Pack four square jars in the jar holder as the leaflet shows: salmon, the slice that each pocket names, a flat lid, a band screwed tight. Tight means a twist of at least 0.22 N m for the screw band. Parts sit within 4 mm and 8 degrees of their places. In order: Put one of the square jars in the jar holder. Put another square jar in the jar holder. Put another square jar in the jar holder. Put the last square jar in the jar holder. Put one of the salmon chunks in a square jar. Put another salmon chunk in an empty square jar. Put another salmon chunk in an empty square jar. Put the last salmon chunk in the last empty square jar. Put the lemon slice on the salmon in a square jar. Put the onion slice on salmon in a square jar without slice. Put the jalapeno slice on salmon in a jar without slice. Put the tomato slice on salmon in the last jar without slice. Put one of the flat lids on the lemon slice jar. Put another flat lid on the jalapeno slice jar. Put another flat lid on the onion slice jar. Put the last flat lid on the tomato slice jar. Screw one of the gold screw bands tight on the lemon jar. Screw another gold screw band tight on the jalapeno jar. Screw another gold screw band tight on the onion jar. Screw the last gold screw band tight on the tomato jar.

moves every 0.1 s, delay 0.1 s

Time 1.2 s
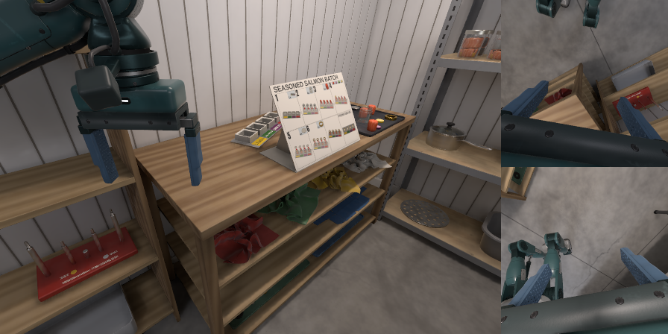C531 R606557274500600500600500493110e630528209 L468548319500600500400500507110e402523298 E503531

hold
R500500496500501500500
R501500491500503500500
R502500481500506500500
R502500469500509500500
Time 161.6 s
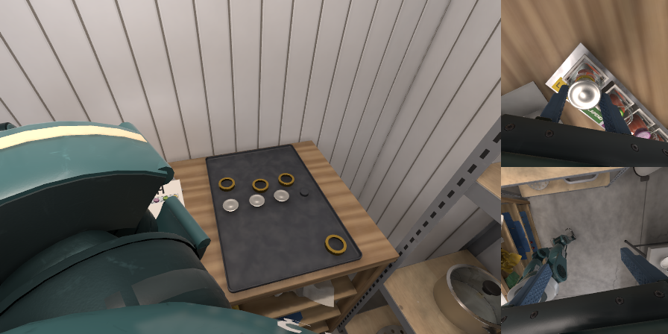C543 R583554159500600500533500406110e531525113 L360635364500600500541500591051e395551303 E550542

L500508500
L500505500
L500502500500500500510
hold
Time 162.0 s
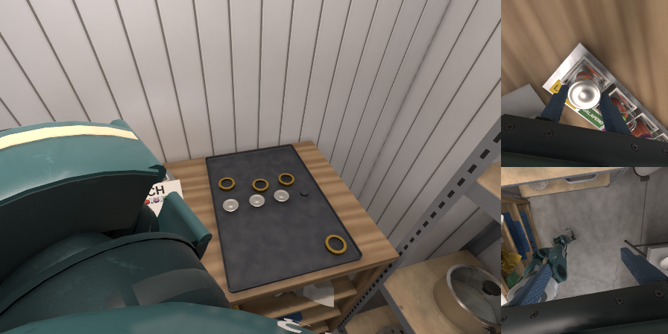C543 R583554159500600500533500406110e531525113 L360638364500600500541500591051e396554305 E550542

hold
hold
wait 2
L500492500
L503484501
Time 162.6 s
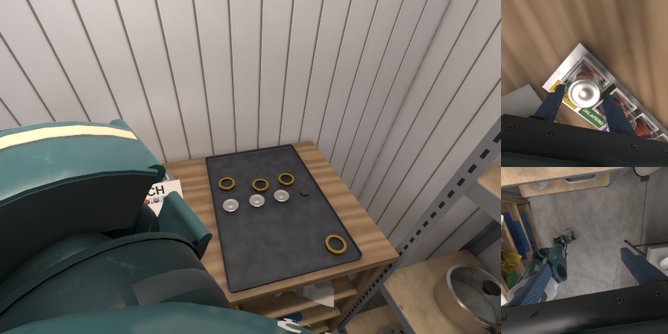C543 R583554159500600500533500406110e531525113 L360638364500600500541500591061e396554305 E550542

L516479503
L531479507500500500507
L542487510e497483492
L548496511e499490497
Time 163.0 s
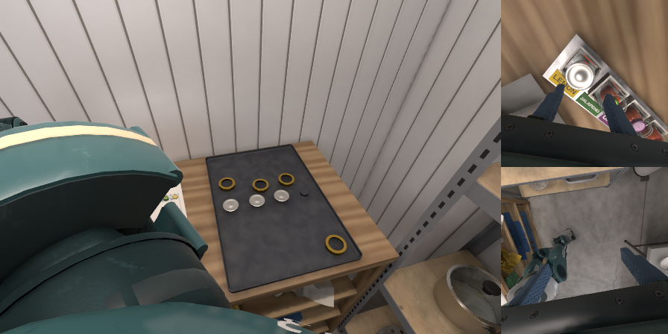C543 R583554159500600500533500406110e531525113 L368630365499600500542500591067e394545301 E550542

L550500512e500491503
L551500512e503493507
L551500511e504495511
L551500511e505496514
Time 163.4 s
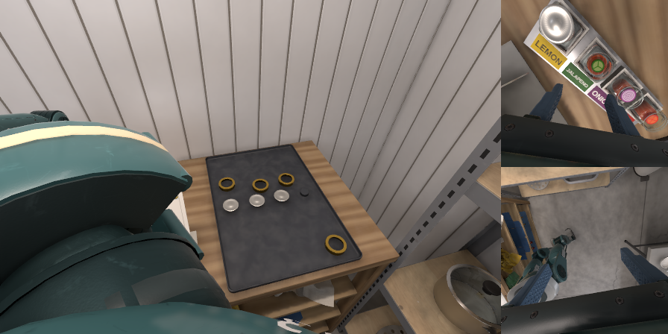C543 R583554159500600500533500406110e531525113 L390629370499600500542500591068e394541302 E550542

L551500512e506498515
L550500512e508499519
L551500511e509501520
L551500510
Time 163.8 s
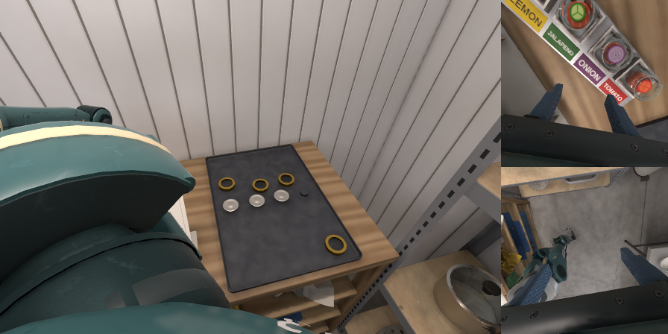C543 R583554159500600500533500406110e531525113 L412629375500600500542500591068e397540309 E550542

L551500510
L552500509
L552500507
L551500505501500500500
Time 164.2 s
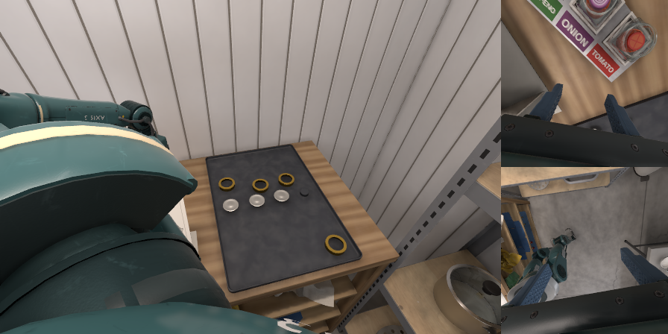C543 R583554159500600500533500406110e531525113 L436629378500600499542501591068e403540320 E550542

L552500502
L552500500
L551501497
L551503494
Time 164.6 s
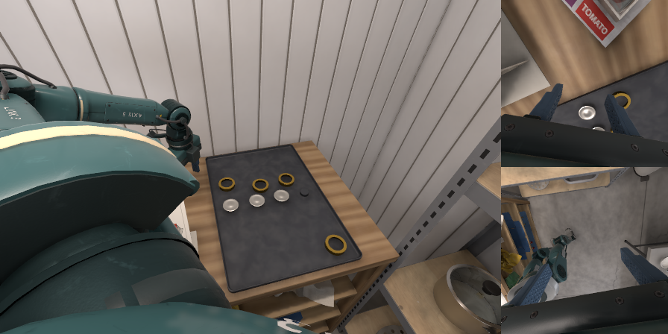C543 R583554159500600500533500406110e531525113 L456629379500600500541500591068e411542330 E550542

L548511494
L543521494
L533533495
L520539497
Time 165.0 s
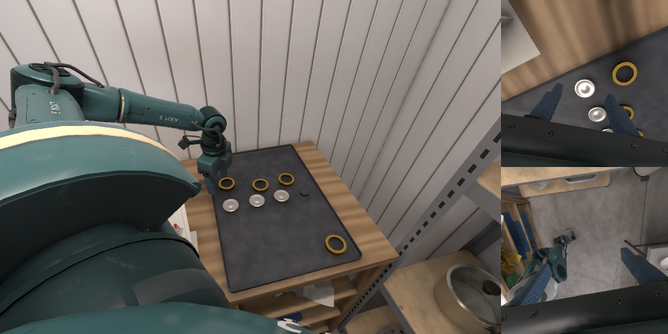C543 R583554159500600500533500406110e531525113 L480634376500600500542500591068e424545341 E550542

L510533498e521507512
L503521500
L501509501
hold
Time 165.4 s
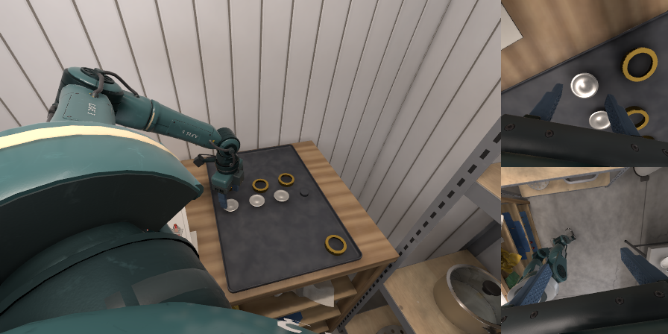C543 R583554159500600500533500406110e531525113 L486648375500600500541500591068e433548346 E550542

L500500500
hold
L500502500
L501508500
L501515500
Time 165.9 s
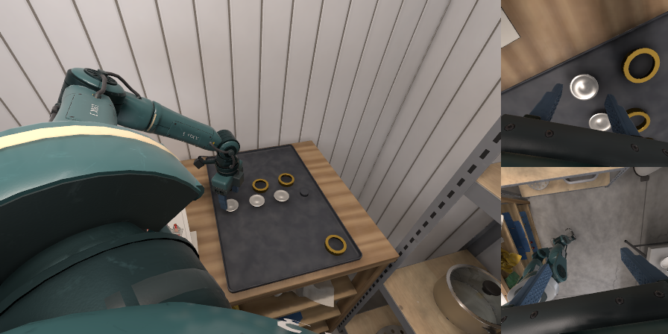C543 R583554159500600500533500406110e531525113 L486650375500600500541500591068e434548346 E550542

L501517500
L500516499
L500509500
hold
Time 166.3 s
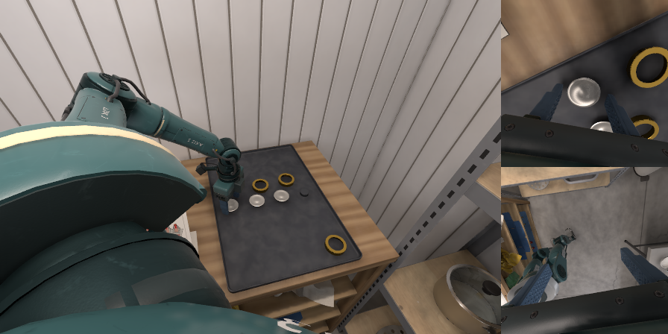C543 R583554159500600500533500406110e531525113 L487656375500600500541500591068e437551348 E550542

hold
L500500500500500500481
hold
hold
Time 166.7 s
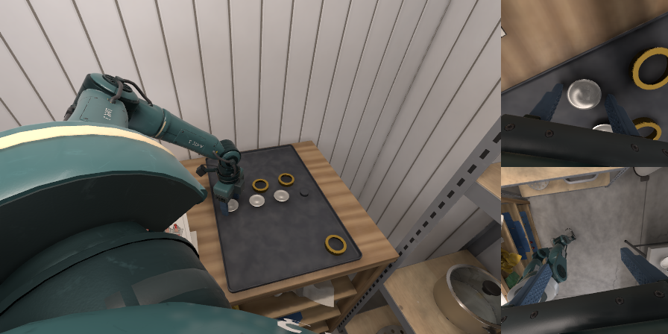C543 R583554159500600500533500406110e531525113 L487657375500600500541500591064e438551348 E550542

hold
L500498500
L500491500
L500484500
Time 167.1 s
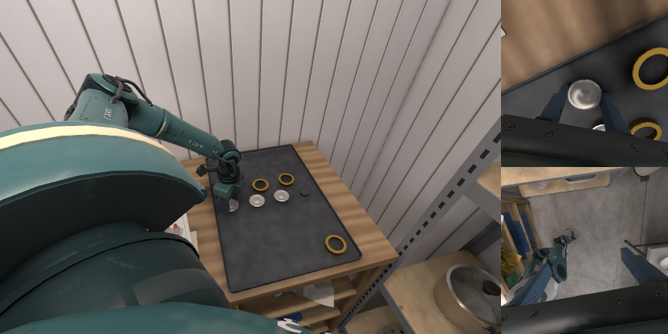C543 R583554159500600500533500406110e531525113 L487657375500600500541500591051e438551348 E550542

L500481500
L500482500
L501489500
L500497500
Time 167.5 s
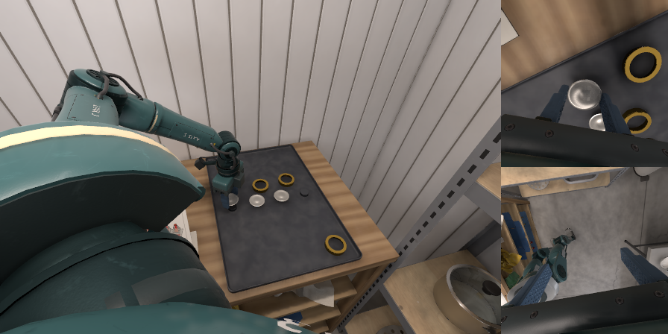C543 R583554159500600500533500406110e531525113 L487649375500600500541500591051e434549346 E550542

hold
hold
L499492500
L497483500
L490473502
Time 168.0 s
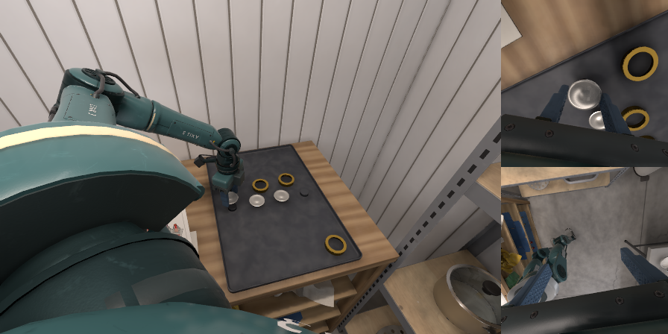C543 R583554159500600500533500406110e531525113 L486648375500600500541500591051e433548346 E550542

L481466503
L468469506
L458477508
L453486509
